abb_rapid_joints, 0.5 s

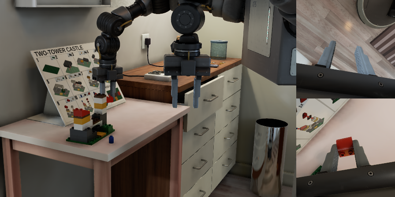R joints 100 33 -126 77 -61 15 15, 599 -351 78, 0 0 -100, -86 -52 0, 30. L joints 117 28 -113 140 -66 9 108, 369 192 197, 0 0 -100, -100 2 0, 41. Torso joints 716. Base. Camera 500 1151 441, -4 -97 -24, -100 4 1
T_ROB_R: MoveAbsJ [100.1,32.5,-126.3,77.4,-61.4,14.5,14.9], vmax, fine, tool0;
T_ROB_R: g_MoveTo 30.3;
T_ROB_L: MoveAbsJ [117.5,27.6,-112.7,139.9,-65.7,8.7,108.2], vmax, fine, tool0;
T_ROB_L: g_MoveTo 41.3;
Set_torso [715.9];
Set_base [0.0,0.0,0.0];

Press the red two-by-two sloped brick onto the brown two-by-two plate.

T_ROB_R: MoveAbsJ [104.0,26.8,-125.6,79.9,-63.2,17.3,-22.4], vmax, fine, tool0;
T_ROB_R: g_MoveTo 0.6;
T_ROB_L: MoveAbsJ [117.3,27.6,-112.9,139.9,-65.7,8.4,108.2], vmax, fine, tool0;
Set_torso [717.6];
